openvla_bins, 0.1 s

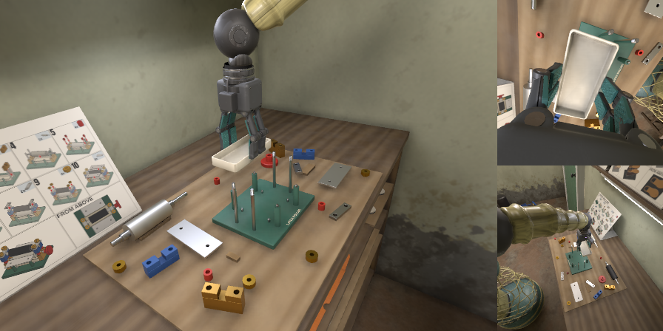R -14 -47 664, 4 87 49, 82 25 -52, 67. Base. Camera 464, -5 -87 -48

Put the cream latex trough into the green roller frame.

141 135 125 128 128 128 130 128 128 128
